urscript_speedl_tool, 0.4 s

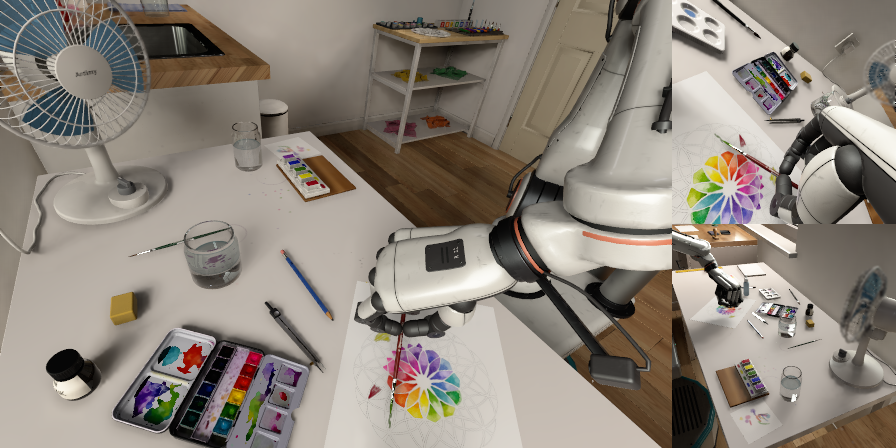R 117 398 264, 3 98 21, -99 0 13, 0, tips 24 56 155, 27 77 156, 9 64 89, -15 61 80, -31 57 75. Base. Camera 436, 4 63 77, 100 -7 0

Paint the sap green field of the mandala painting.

speedl(in_tool([-0.013, -0.001, -0.010, 0.00, 0.00, 0.00]), a=5)
rq_move(255)
set_thumb([0.000, 0.000, 0.000])
set_index([0.000, 0.000, 0.000])
set_middle([0.000, 0.000, 0.000])
set_ring([0.000, 0.000, 0.000])
set_little([0.000, 0.000, 0.000])
set_base([0.000, 0.000, 0.000])
